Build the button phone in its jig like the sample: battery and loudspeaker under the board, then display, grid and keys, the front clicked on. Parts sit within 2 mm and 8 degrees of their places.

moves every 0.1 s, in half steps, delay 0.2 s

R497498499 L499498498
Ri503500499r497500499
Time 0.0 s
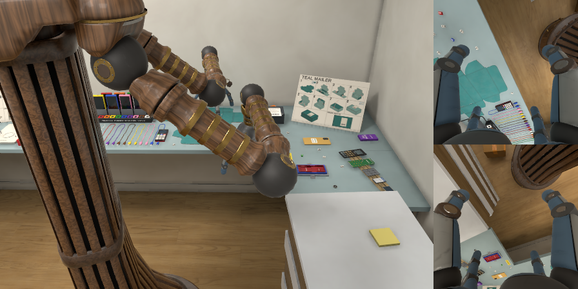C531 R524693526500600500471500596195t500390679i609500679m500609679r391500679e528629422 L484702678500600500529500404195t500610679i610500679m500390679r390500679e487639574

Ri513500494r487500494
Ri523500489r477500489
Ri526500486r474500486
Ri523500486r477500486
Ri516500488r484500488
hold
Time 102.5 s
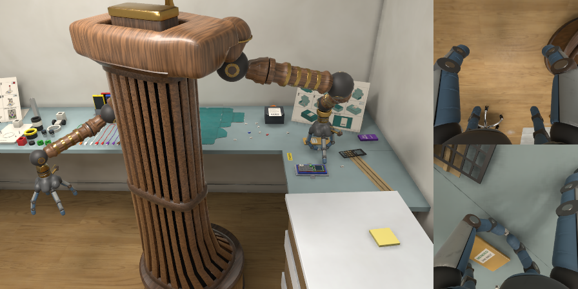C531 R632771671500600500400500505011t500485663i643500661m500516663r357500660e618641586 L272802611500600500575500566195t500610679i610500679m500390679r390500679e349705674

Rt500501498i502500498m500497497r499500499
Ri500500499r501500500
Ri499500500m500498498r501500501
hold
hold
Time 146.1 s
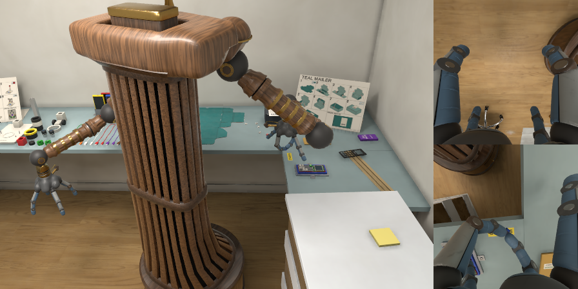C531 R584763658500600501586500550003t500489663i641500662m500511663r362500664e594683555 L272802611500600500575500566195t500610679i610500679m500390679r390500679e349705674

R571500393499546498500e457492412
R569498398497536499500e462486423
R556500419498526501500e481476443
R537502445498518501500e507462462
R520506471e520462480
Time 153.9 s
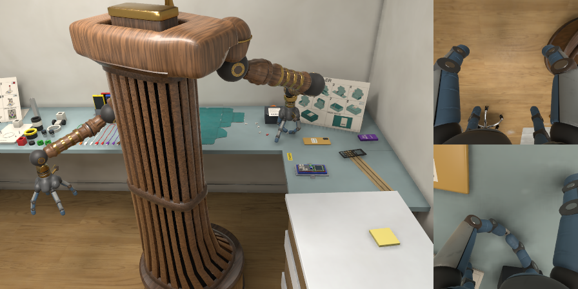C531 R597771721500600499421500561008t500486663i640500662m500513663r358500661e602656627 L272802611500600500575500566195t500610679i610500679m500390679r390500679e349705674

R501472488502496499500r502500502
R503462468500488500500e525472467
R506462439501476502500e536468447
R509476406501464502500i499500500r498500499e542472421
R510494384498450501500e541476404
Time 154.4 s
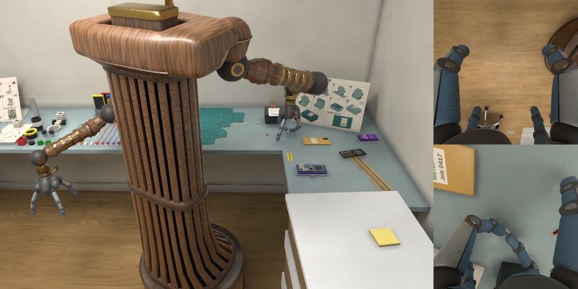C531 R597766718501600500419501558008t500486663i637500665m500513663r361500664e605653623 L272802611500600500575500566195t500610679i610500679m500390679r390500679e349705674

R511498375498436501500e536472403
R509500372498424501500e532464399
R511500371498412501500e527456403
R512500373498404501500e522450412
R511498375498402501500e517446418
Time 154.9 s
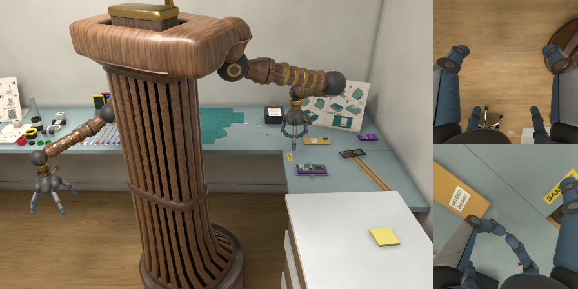C531 R600763688501600501400501509008t500486663i636500665m500513663r361500664e616644597 L272802611500600500575500566195t500610679i610500679m500390679r390500679e349705674

R511500375498404501500e512442423
R511500375498406501500
R511498375498410501500
R510498373496420502500
R510498373498432501500e493450424
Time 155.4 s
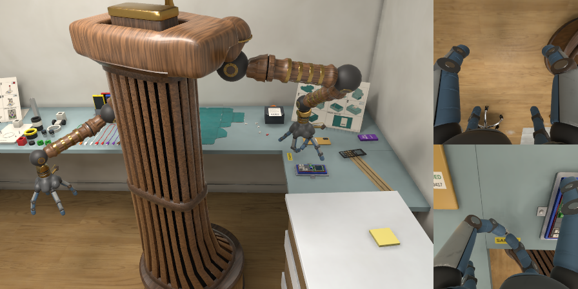C531 R602763654501600501433501426008t500486663i636500665m500513663r361500664e620628573 L272802611500600500575500566195t500610679i610500679m500390679r390500679e349705674

R510500382498446501500e484476404
R508500398498460501500e483484420
R505502432498474501500
R503504462500486500500
R501510487
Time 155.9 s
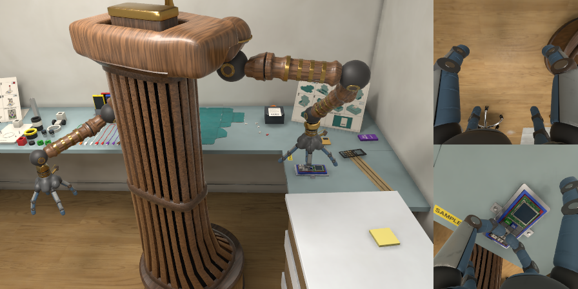C531 R605763622500600500486500401008t500486663i636500665m500513663r361500664e617617551 L272802611500600500575500566195t500610679i610500679m500390679r390500679e349705674

R501514497498500501500
R500510500
R500506500
hold
hold
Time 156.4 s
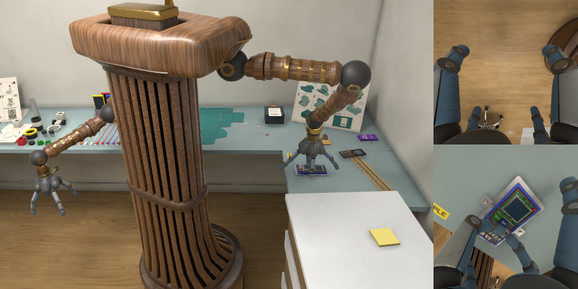C531 R606766617500600500493500400008t500486663i636500665m500513663r361500664e617617549 L272802611500600500575500566195t500610679i610500679m500390679r390500679e349705674

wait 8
R498498501
hold
R497500499
hold
Rm500499499
Rt500501499m500499500r499500499
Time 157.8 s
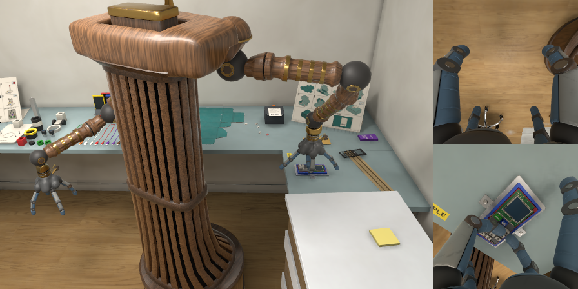C531 R605766617500600500493500400008t500486663i636500665m500513663r361500664e617618549 L272802611500600500575500566195t500610679i610500679m500390679r390500679e349705674

R500498500500498500500t500499500m500501500r499500500
hold
Rt500497500m500502499
R499498498500502500500t500493500i504500497m500507500r496500497
R499494498t500493500i506500496m500508500r495500496
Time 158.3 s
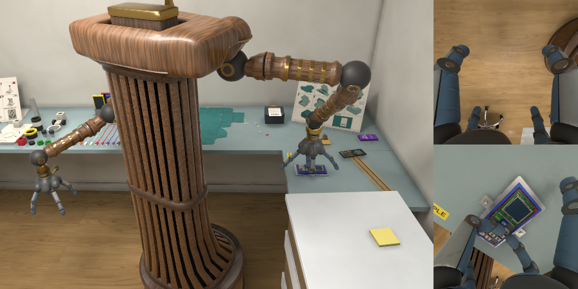C531 R605766617500600500494500400009t500486663i636500665m500514663r361500664e617618550 L272802611500600500575500566195t500610679i610500679m500390679r390500679e349705674

R497488503i508500494r495500495
R494482511i505500496r496500496
R485482535500502500500i504500497m500501500
R473490564500506500500r495500496
R463496590500510500500r495500496
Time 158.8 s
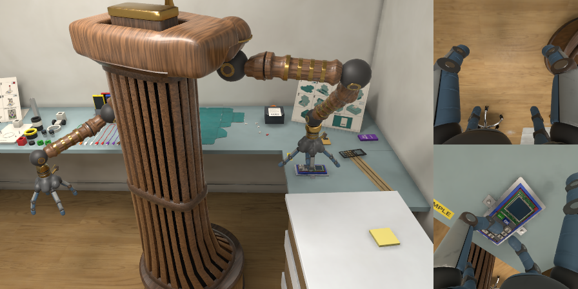C531 R605763619500600500492500400024t500478663i643500659m500522663r359500662e617616550 L272802611500600500575500566195t500610679i610500679m500390679r390500679e349705674

R457498606500512500500
R454500614500514500500r497500497
R452500615500518500500
R451498613502522499500
R451498613501524497500
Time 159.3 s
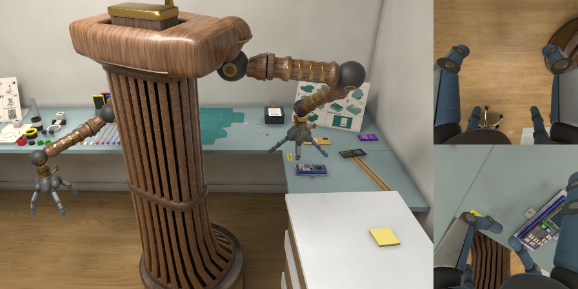C531 R594763646499600499481499402024t500478663i646500658m500522663r355500658e620624568 L272802611500600500575500566195t500610679i610500679m500390679r390500679e349705674

R451500613502524499500
R452500615502526499500
R454498614500524500500
R454498614500522500500
R453498612502518499500
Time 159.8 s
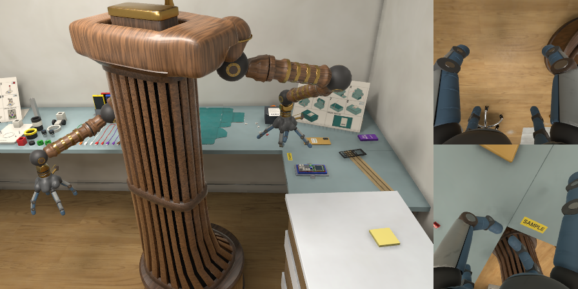C531 R581763678500600499458499409024t500478663i646500658m500522663r354500657e618637595 L272802611500600500575500566195t500610679i610500679m500390679r390500679e349705674

R453500612502516499500
R455502607502512499500e457522597
R459508596504510498500e456520589
R470518570e463522564
R483526542502504499500
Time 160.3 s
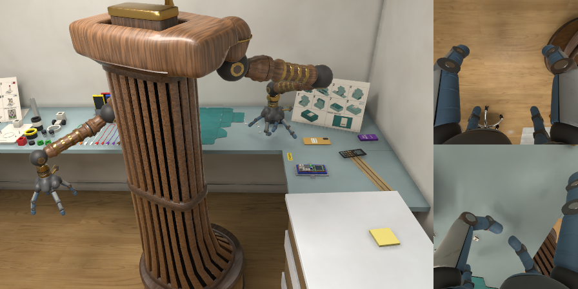C531 R568763710500600499444499417024t500478663i646500658m500522663r354500657e608646623 L272802611500600500575500566195t500610679i610500679m500390679r390500679e349705674

R495528518
R499526503
R501518497
R502510499
R501504497
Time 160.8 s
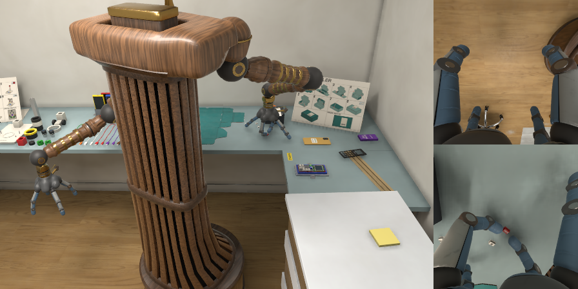C531 R565770718500600499442499419024t500478663i646500658m500522663r354500657e600652633 L272802611500600500575500566195t500610679i610500679m500390679r390500679e349705674

hold
hold
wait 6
R503498497t500504500m500496500
Rt500505500m500495500
R501500497t500505500
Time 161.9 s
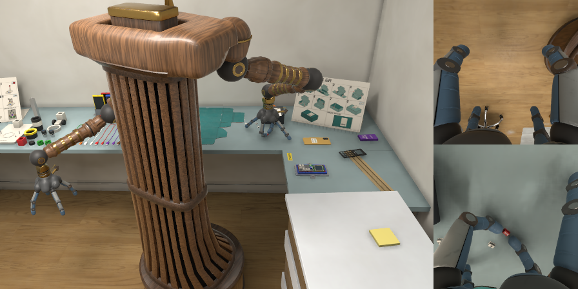C531 R565771718500600500442500418024t500478663i646500658m500522663r354500657e600652633 L272802611500600500575500566195t500610679i610500679m500390679r390500679e349705674

Rt500505500m500495500
Rt500505500m500495500
Rt500505500m500495500
Rt500505500m500495500
Rt500501499m500498498r501500501
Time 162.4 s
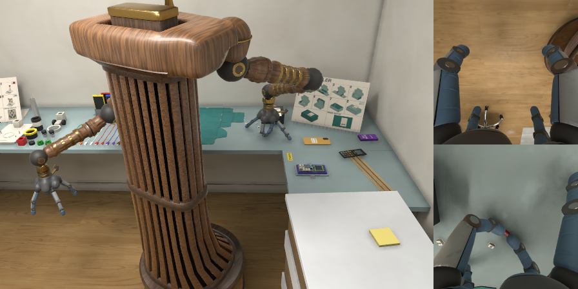C531 R565771718500600500442500418010t500486663i646500658m500516663r354500657e600653633 L272802611500600500575500566195t500610679i610500679m500390679r390500679e349705674

Rt500501498i496500503r504500504
Ri494500505m500498497r506500505
Ri494500505
Ri495500504r503500502
Rr503500502
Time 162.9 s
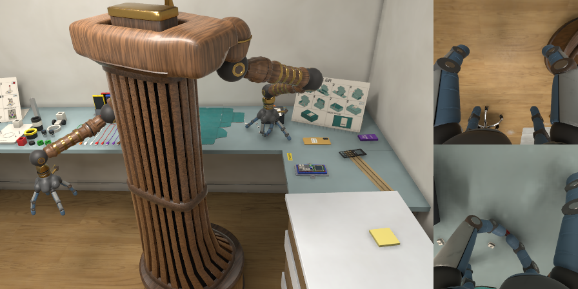C531 R565771718500600500442500418008t500487663i642500660m500514663r357500660e600652633 L272802611500600500575500566195t500610679i610500679m500390679r390500679e349705674

R501494497
R500484496
R504472489500504500500
R512462468500516500500i499500501r501500501
R525462443501530502500e537476445
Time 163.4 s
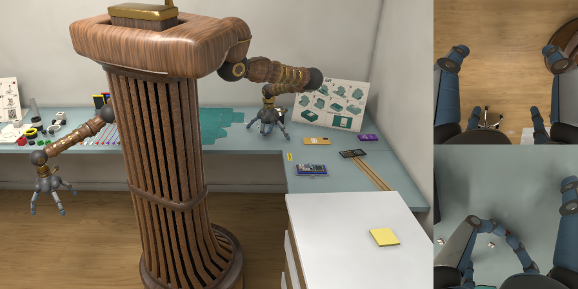C531 R565770718500600500442500418008t500487663i638500664m500514663r362500664e601652633 L272802611500600500575500566195t500610679i610500679m500390679r390500679e349705674

R540476411501546502500
R550492389500564500500
R552500379500582500500
R552500379500594500500e526518364
R552500379498602501500
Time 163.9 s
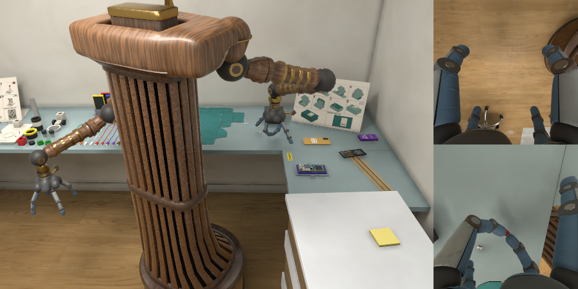C531 R573763700500600500417500444008t500487663i637500665m500514663r363500665e611648613 L272802611500600500575500566195t500610679i610500679m500390679r390500679e349705674

R552500379498604501500
R552500379498604501500
R552500379498602501500
R552500379498602501500e466524358
R552500379498602501500
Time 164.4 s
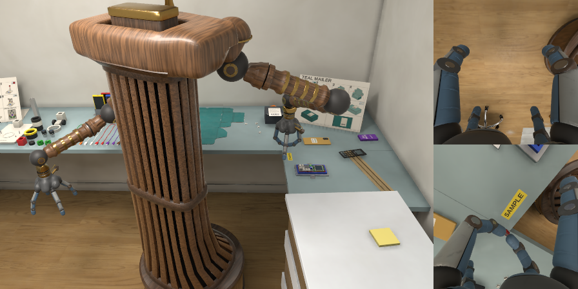C531 R587763667500600501407500536008t500487663i637500665m500514663r363500665e613656572 L272802611500600500575500566195t500610679i610500679m500390679r390500679e349705674

R552500379497598499500
R548500381497590499500
R548500385498574501500
R542500401500556500500
R530502430499536498500
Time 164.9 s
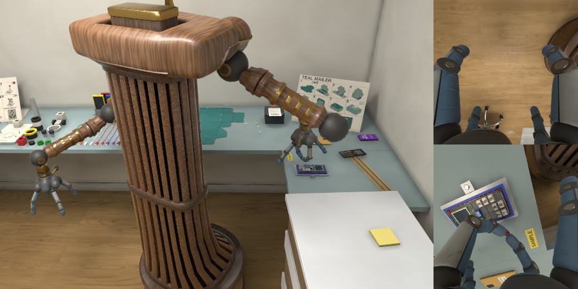C531 R602763633500600500475500597008t500487663i637500665m500514663r363500665e599662534 L272802611500600500575500566195t500610679i610500679m500390679r390500679e349705674

R517504460497520499500
R508510483498508501500
R503512497
R501510502
R501506502
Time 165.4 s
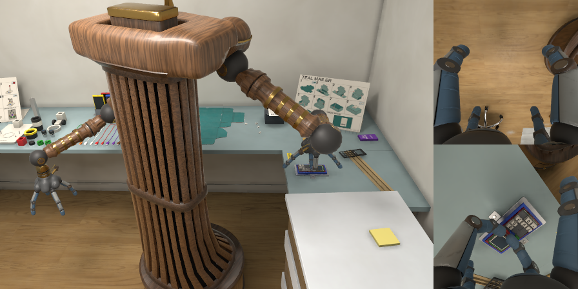C531 R609764616500600500507500600008t500487663i637500665m500514663r363500665e589663519 L272802611500600500575500566195t500610679i610500679m500390679r390500679e349705674

R500502500499500498500
hold
hold
hold
hold
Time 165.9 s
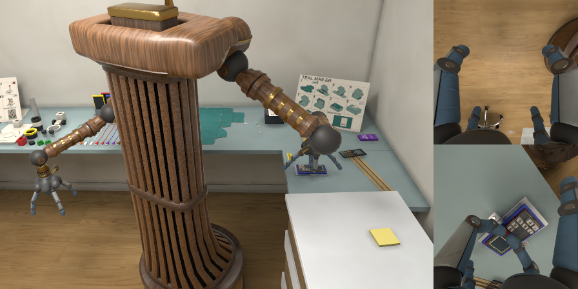C531 R609766617500600500507500600008t500487663i637500665m500514663r363500665e589664520 L272802611500600500575500566195t500610679i610500679m500390679r390500679e349705674

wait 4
R498500501
hold
R499500503
hold
R500500500
Rm500499499
Rm500499500
Rt500499500m500501500
hold
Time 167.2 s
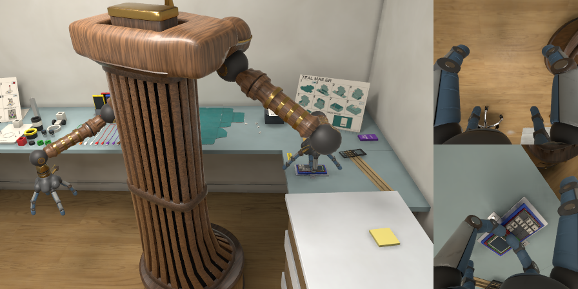C531 R609766617500600500507500600008t500487663i637500665m500514663r363500665e589664520 L272802611500600500575500566195t500610679i610500679m500390679r390500679e349705674

Rt500497500m500502500
R500498500t500493500i504500497m500506500r496500497
R500494500t500492500i506500495m500506500r494500495
R497488503i507500494m500505500r493500494
R493482510i506500495
